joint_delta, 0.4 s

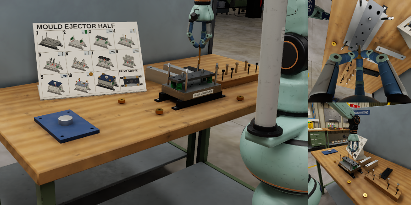R joints 3 7 112 -1 57 1, 410 -30 1114, -2 -2 -100, 100 -6 -1, 8, tips 0 -12 146, 10 6 146, -11 6 145. Torso joints 318. Base. Camera -540 973 1380, 72 -60 -35, -63 -78 4

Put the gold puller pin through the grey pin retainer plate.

R463519532502452508492t500510495i486492492m512492492 B500500500
